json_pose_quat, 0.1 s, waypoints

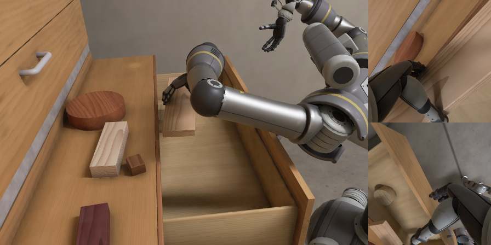R 678 -259 378, 38 88 -29, -13 -26 -96, 81, tips 13 -11 103, 18 85 105, 3 90 105, -10 90 102, -24 88 86. L 748 220 264, -5 10 -99, -78 -63 -2, 81, tips 12 13 102, 18 -97 100, 4 -95 103, -10 -95 100, -24 -88 86. Camera 77 968 796, 56 -64 -53, -77 -64 -5
{"right": {"position": [0.678, -0.259, 0.378], "rotation": [0.586, -0.784, 0.167, -0.115], "gripper": 0.081, "thumb": [0.013, -0.011, 0.103], "index": [0.018, 0.085, 0.105], "middle": [0.003, 0.090, 0.105], "ring": [-0.010, 0.090, 0.102], "little": [-0.024, 0.088, 0.086]}, "left": {"position": [0.748, 0.220, 0.264], "rotation": [0.033, -0.901, 0.431, 0.044], "gripper": 0.081, "thumb": [0.012, 0.013, 0.102], "index": [0.018, -0.097, 0.100], "middle": [0.004, -0.095, 0.103], "ring": [-0.010, -0.095, 0.100], "little": [-0.024, -0.088, 0.086]}}

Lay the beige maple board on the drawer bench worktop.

{"right": {"position": [0.679, -0.259, 0.378], "thumb": [0.013, -0.010, 0.104], "index": [0.018, 0.088, 0.105], "middle": [0.003, 0.090, 0.106]}, "left": {"position": [0.808, 0.263, 0.280], "rotation": [0.037, -0.894, 0.444, 0.043], "thumb": [0.008, -0.011, 0.105], "index": [0.018, -0.081, 0.105], "middle": [0.003, -0.083, 0.104], "ring": [-0.009, -0.085, 0.103], "little": [-0.024, -0.089, 0.086]}}
